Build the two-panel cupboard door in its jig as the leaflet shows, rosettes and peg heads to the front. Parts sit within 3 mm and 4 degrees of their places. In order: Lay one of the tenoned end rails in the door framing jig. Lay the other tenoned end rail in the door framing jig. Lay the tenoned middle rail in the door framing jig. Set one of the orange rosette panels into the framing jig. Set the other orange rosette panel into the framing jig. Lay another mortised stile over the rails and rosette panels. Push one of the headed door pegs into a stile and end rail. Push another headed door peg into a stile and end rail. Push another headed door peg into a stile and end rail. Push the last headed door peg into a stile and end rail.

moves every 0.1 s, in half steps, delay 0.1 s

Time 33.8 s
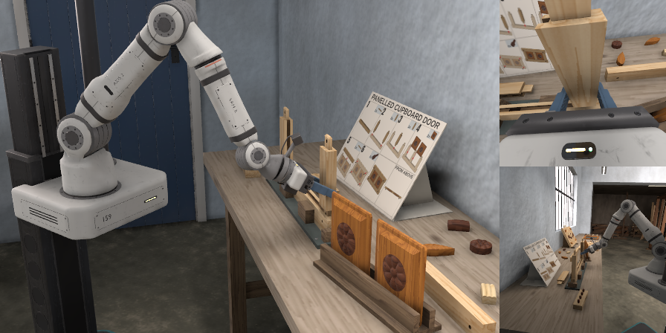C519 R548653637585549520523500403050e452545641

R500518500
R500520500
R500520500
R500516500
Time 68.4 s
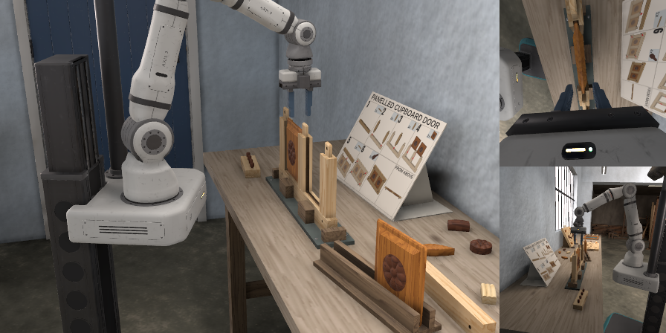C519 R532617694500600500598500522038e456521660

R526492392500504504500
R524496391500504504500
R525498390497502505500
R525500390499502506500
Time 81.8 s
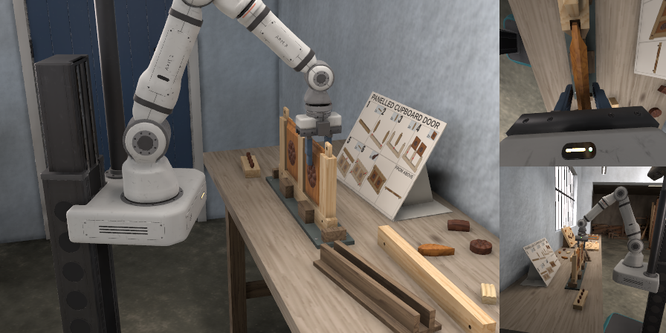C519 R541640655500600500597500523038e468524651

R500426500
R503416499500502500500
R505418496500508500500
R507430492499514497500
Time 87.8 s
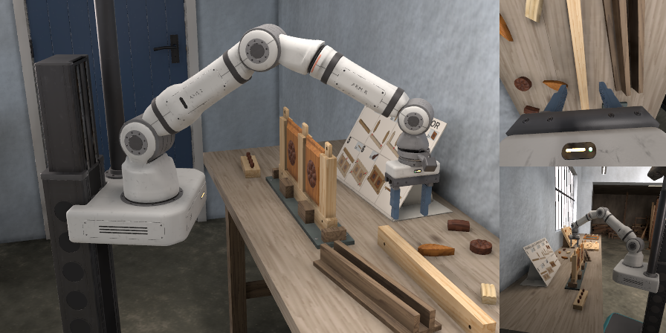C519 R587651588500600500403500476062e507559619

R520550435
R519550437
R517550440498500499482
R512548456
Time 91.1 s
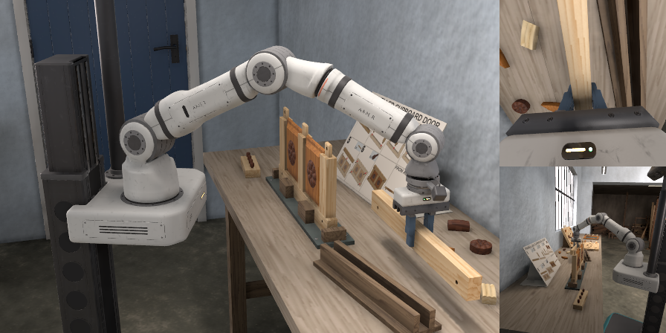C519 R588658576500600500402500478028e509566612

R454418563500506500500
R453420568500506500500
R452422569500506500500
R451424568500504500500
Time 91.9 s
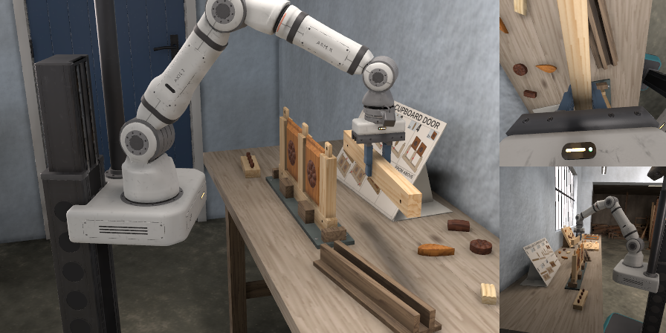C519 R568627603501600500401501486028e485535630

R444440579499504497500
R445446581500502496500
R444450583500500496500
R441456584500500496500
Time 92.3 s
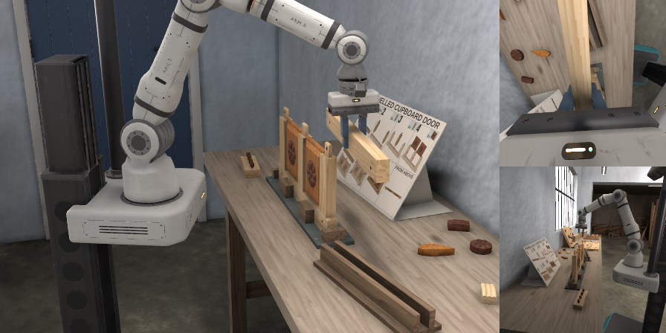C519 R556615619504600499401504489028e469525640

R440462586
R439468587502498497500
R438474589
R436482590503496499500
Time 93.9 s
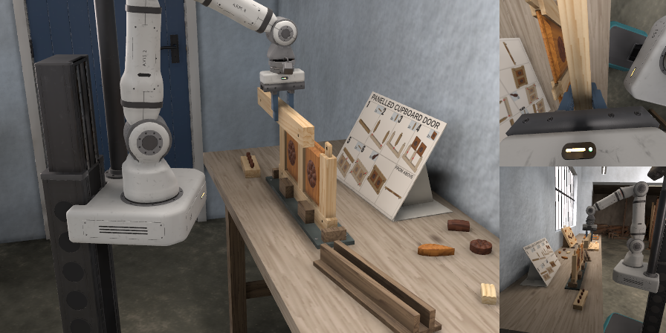C519 R519614671501600500403501478028e437517650

hold
R509498508
R523498516
R537498524
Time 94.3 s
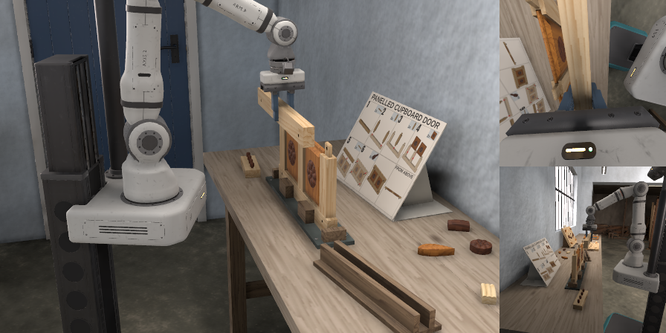C519 R519614672501600500402501478028e437517651

R541498529
R544496533500498500500
R545498531
R542500527
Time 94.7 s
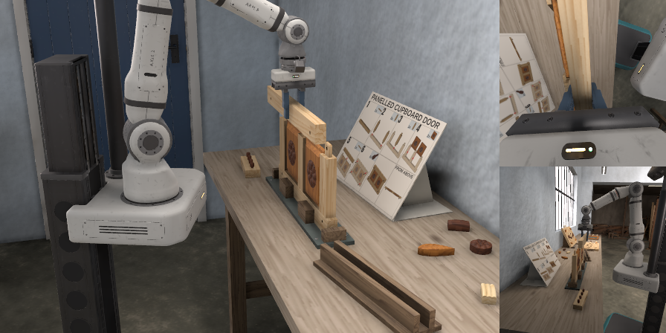C519 R527614678501600500403500477028e446518653

R534502525502500501500
R520506517
R509510508
R502514501
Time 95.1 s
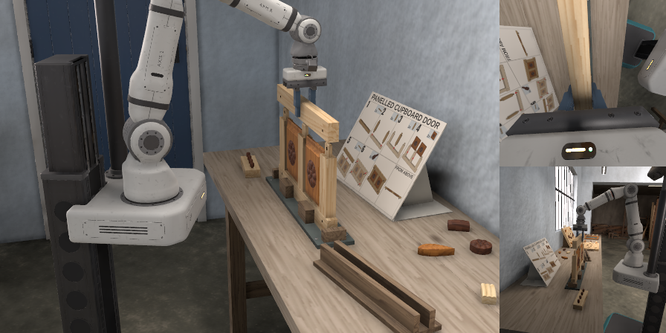C519 R534615683500600500403500477028e453520656

R500516500
R500518500
R500518500
R498516499
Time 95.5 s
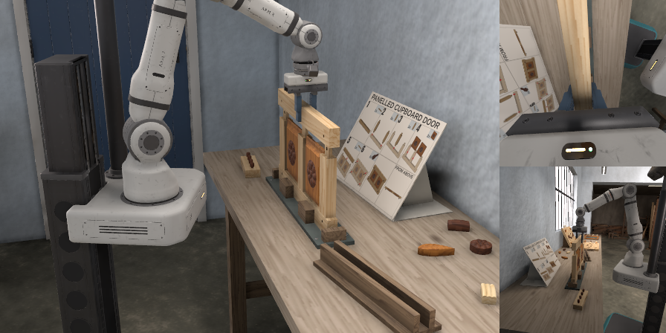C519 R535618683500600500403500477028e455520657

R500514500
hold
R500500500
hold
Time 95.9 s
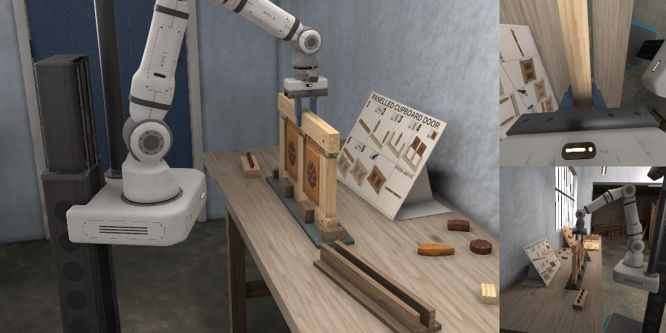C519 R535622683500600500403500477028e457521657

hold
R500504500
R500510500
R500518500
R500520500
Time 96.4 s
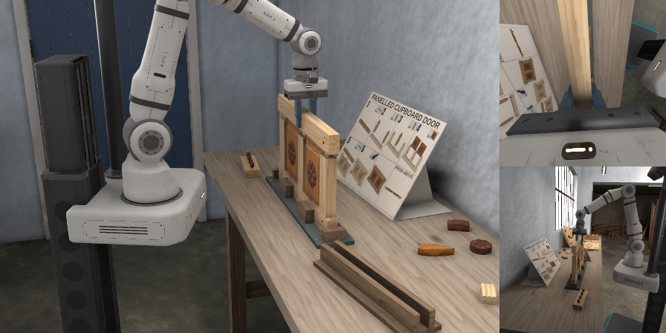C519 R535622683500600500403500477028e457521657

R498518499
R498514499
hold
hold
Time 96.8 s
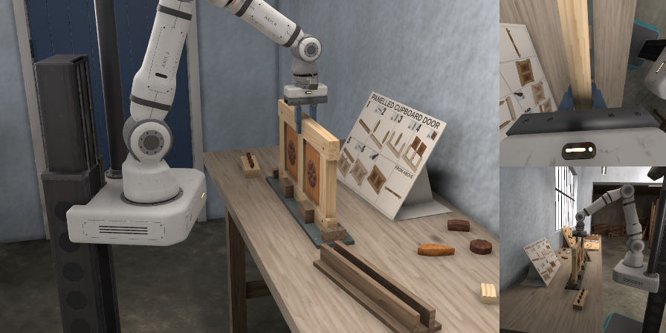C519 R535626683500600500403500477028e459521658

hold
R500504500500500500516
hold
hold
hold
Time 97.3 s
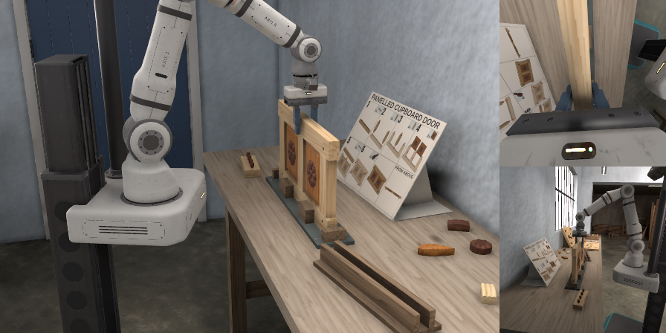C519 R535627683500600500403500477039e459521658

hold
hold
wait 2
R500480500
R499458502
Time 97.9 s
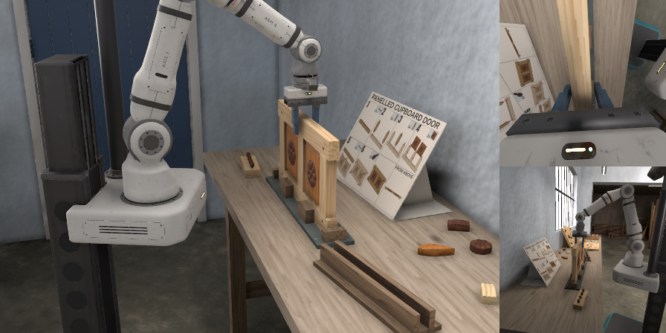C519 R535627683500600500403500477044e459521658

R495438504500498500500
R488430509500496500500
R472440528502490501500
R454456547503484499486
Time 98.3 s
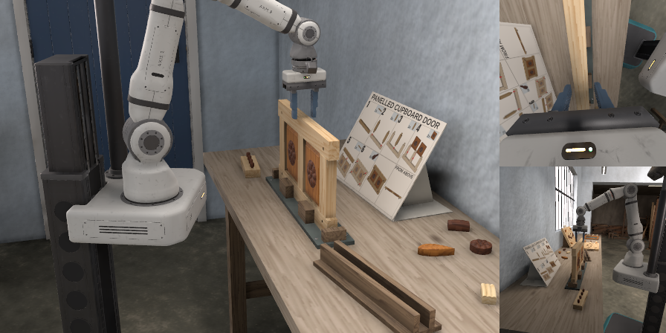C519 R533614684500600500403500475044e453520656

R440478567503478502500
R434494577505472503500
R434510584507470509500
R435518587507470511500
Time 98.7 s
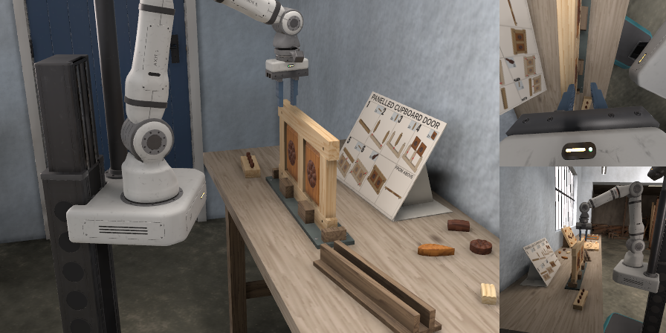C519 R521611698499600503409500459030e446518656

R438524589509468512500
R442530591508468514500
R448536592509470517500
R451540594509472517500
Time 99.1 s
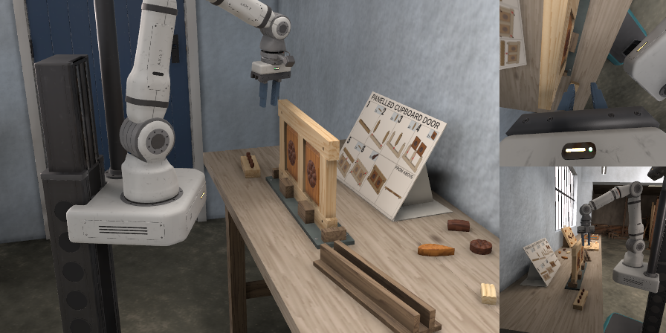C519 R510615714491599506419496442030e447519661

R455544592510474518500
R458548591509474519500
R463554590511476520500
R468558590513478521500
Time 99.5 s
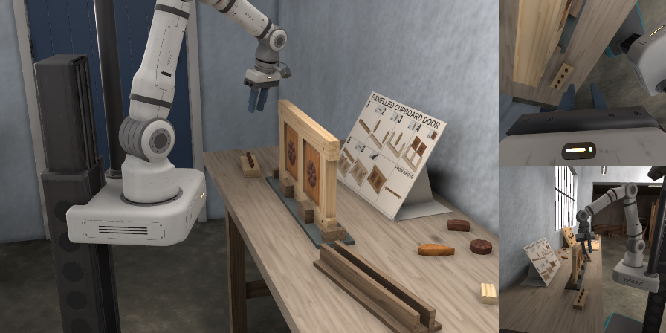C519 R499625735475596509434490425030e455523672

R472560588514482520500
R475564585514484520500
R480566586517484519500
R483568585518486517500
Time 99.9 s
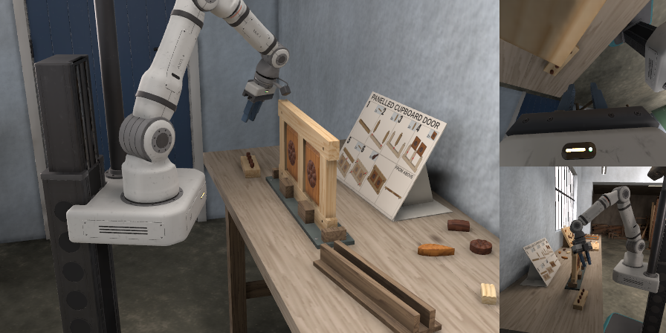C519 R494637753460591513447488416030e465531686

R488570583518488517500
R491574583518490517500
R497576580519492516500
R501576573520496514500
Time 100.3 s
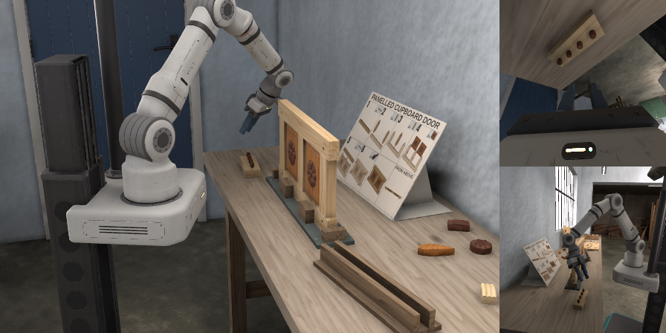C519 R491651770448583519456492411030e474543701

R505566559517498510500
R509554545515500506500
R505532526
hold
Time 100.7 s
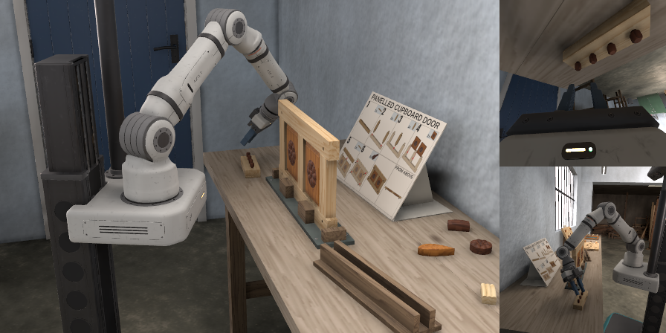C519 R491664781442577526458499409030e481557711

hold
R501498498500500500500
hold
hold
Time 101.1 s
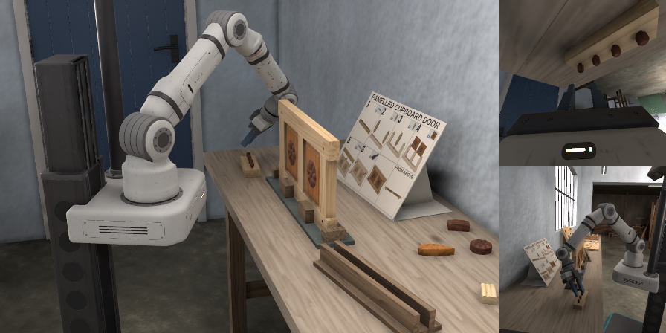C519 R492664782442577527458500409030e482558712

hold
R503512499
R504524500502500501500
R504534500
R504534500
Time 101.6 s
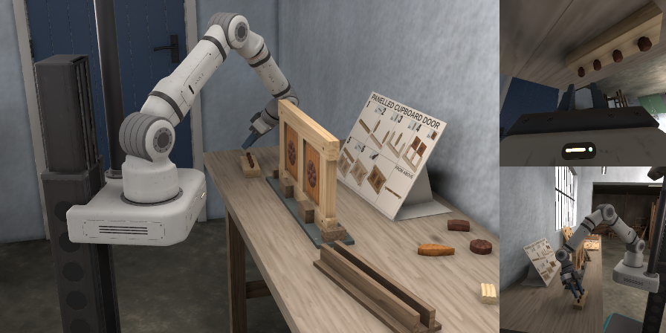C519 R492667782442576527458500409030e483560712

R503530499
R501524498
R500512500
hold
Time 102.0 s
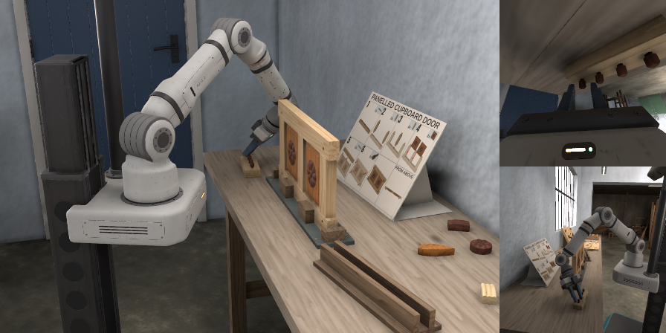C519 R493673782442576527458500409030e485564714

hold
R500500500500500500470
hold
hold
hold
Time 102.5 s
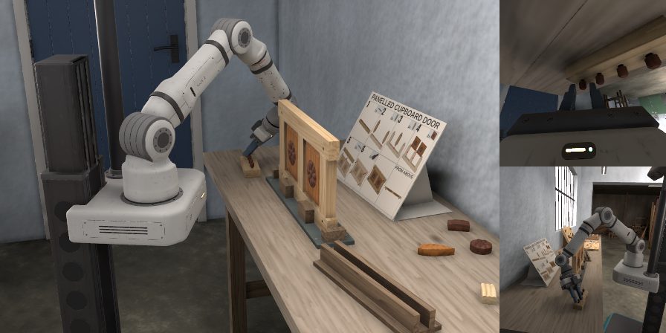C519 R493673782442576528458500409026e485564714

hold
hold
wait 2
R498484499
R497468498
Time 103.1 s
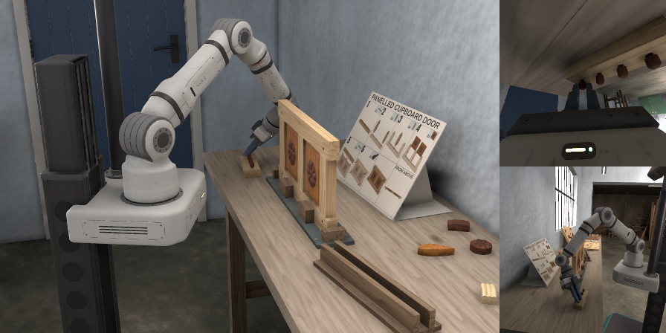C519 R493673782442576528458500409013e485564714

R486454492502500497500
R471452483504498493500
R451458469506498485500
R439470455510496478500
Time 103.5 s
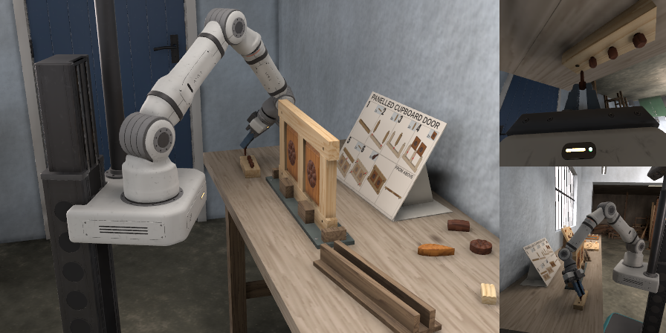C519 R489664780444578529458504409013e481557711

R438480447513496470500
R448484446512494468500
R459488448511494465500
R467492450510492464500
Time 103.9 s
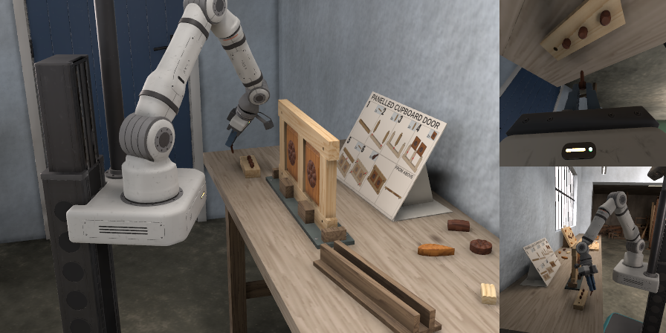C519 R478661770458584534462518409013e468541702

R472494453508492463500
R479494457505492464500
R486496457503490463500
R491496460503488463500
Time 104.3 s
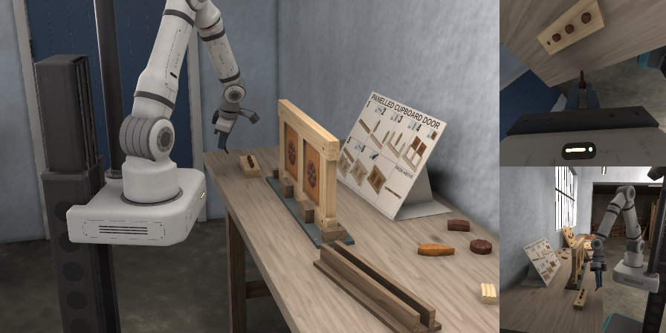C519 R472659761479590538474532409013e457531693

R496498460501488463500
R499500462498490464500
R503500463498490464500
R507502465496488463500
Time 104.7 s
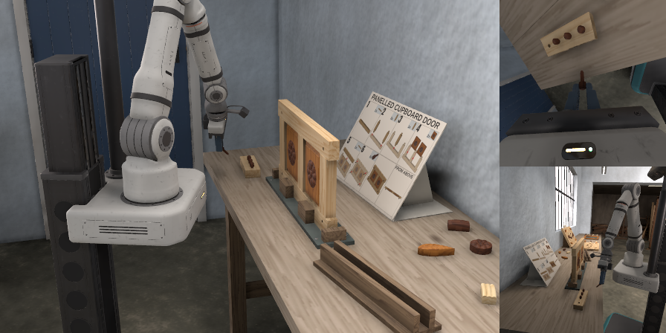C519 R471659752503592538493538408013e449526686

R512504463493488464500
R516506465491488464500
R519506467489490463500
R521506468486490464500
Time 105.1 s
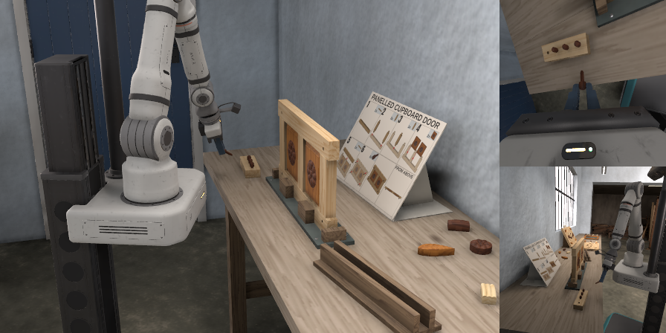C519 R473659745521591536508535407013e445524684

R525506469485490466500
R530506469483490467500
R532508470482492468500
R533508471480494467500
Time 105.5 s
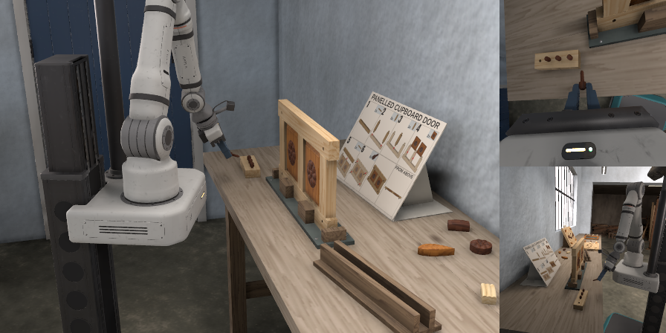C519 R479661738543586528524519405013e443525686

R537508473479494469500
R539508474477496468500
R542510476476498470500
R546510476475498471500
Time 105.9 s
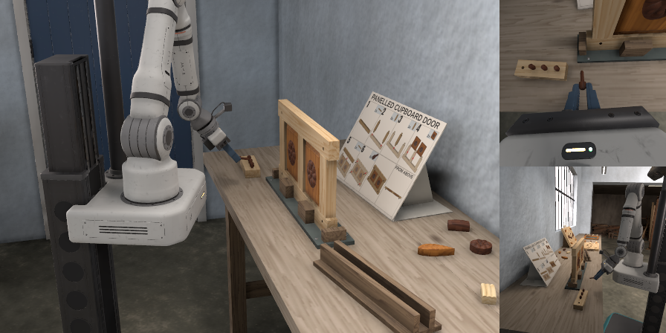C519 R487663733561578517529498404013e443528694

R551512477472500472500
R555514477474504473500
R560516484476506477500
R561518487481506482500
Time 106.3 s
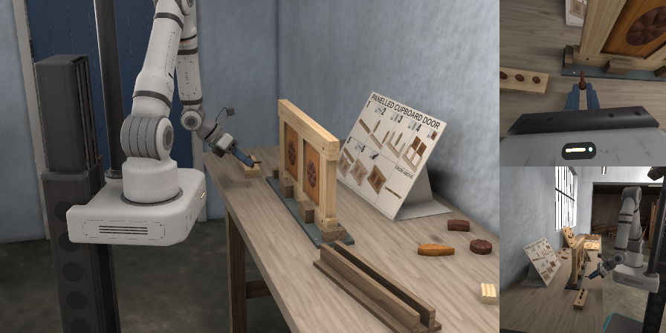C519 R498665728575567503526475407013e447535704

R551520493488504488500
R535518495494502494500
R517510498
R505502499
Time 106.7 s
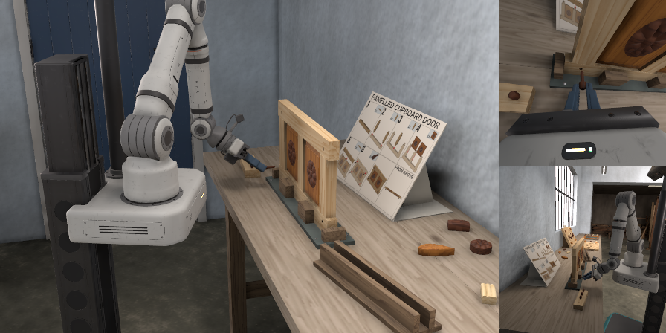C519 R507669727579561496521466408013e454542711

hold
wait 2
R505510499501500498500
R508522498
R511528497
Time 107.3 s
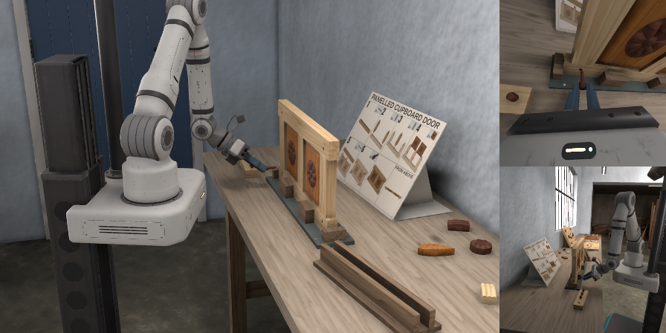C519 R508670726579561496521466408013e455543712

R509526496
R509516496
R510506499
R512500503
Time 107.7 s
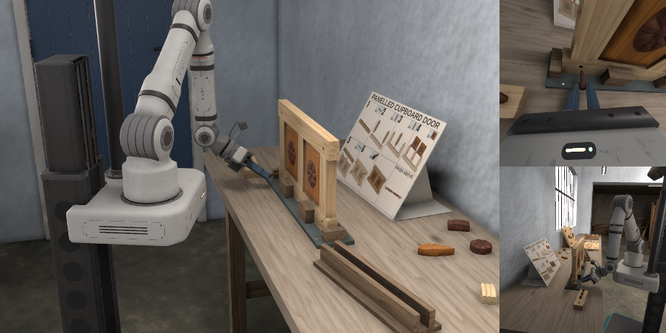C519 R510675726580560496521466408013e458548716

R514500504
R516500505
R517500503
R514498504
